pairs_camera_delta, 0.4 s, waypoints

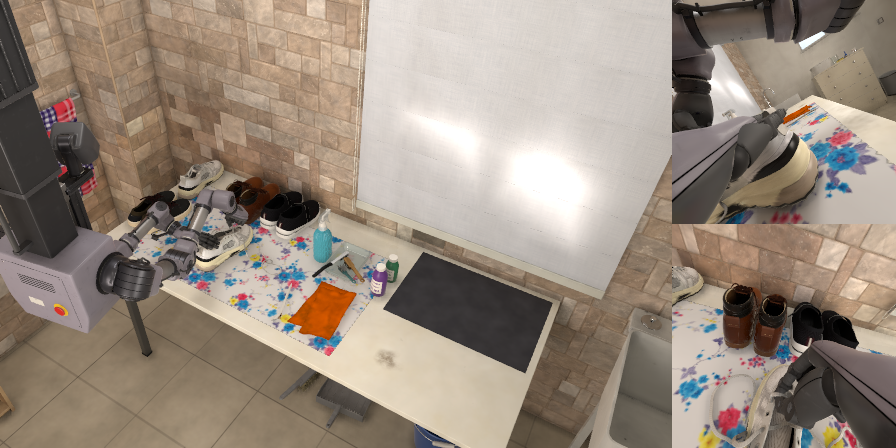R -439 0 2288, -37 68 64, 67 -29 69, 0, tips 14 43 122, 21 51 123, 5 45 63, -12 43 56, -28 40 51. L -562 132 2240, 39 86 34, -84 18 51, 33, tips 57 -103 74, 31 -149 89, 5 -153 102, -20 -145 97, -44 -122 85. Base. Camera 2333, 2 -77 -64

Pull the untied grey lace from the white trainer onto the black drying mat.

R: position x=-10 y=-4 z=+7 rotation rx=+1.1 ry=-1.6 rz=-1.9 thumb thumb_x=+2 thumb_y=+6 thumb_z=-2 index index_x=-1 index_y=-7 index_z=-3 middle middle_x=+0 middle_y=+0 middle_z=+0 ring ring_x=+0 ring_y=+0 ring_z=+0 little little_x=+0 little_y=+0 little_z=+0 | L: position x=-6 y=+13 z=+6 rotation rx=-1.4 ry=-2.7 rz=+2.5 grip=-3 thumb thumb_x=-6 thumb_y=-2 thumb_z=+1 index index_x=-6 index_y=+2 index_z=-1 middle middle_x=+0 middle_y=+0 middle_z=+0 ring ring_x=+8 ring_y=+14 ring_z=+13 little little_x=+2 little_y=+4 little_z=+5 | base forward=+0 left=+0 turn_left=+0.0
